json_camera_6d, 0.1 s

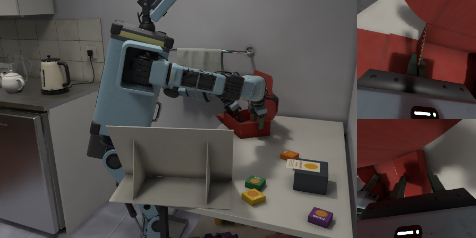R 398 19 1681, 15 78 60, 24 56 -79, 57. L 353 -3 1898, 55 73 39, 24 31 -92, 2. Base. Camera 641, -3 -95 -32
{"right": {"position": [0.398, 0.019, 1.681], "rotation": [0.959, -0.265, 0.099, 0.238, 0.564, -0.791], "gripper": 0.057}, "left": {"position": [0.353, -0.003, 1.898], "rotation": [0.798, -0.603, 0.000, 0.238, 0.315, -0.919], "gripper": 0.002}, "base": [0.000, 0.000, 0.000]}

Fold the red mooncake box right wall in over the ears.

{"right": {"position": [0.399, 0.029, 1.684], "rotation": [0.950, -0.285, 0.129, 0.244, 0.415, -0.877], "gripper": 0.043}, "left": {"position": [0.353, -0.001, 1.897], "rotation": [0.794, -0.607, -0.012, 0.233, 0.322, -0.918], "gripper": 0.000}, "base": [0.000, 0.000, 0.000]}
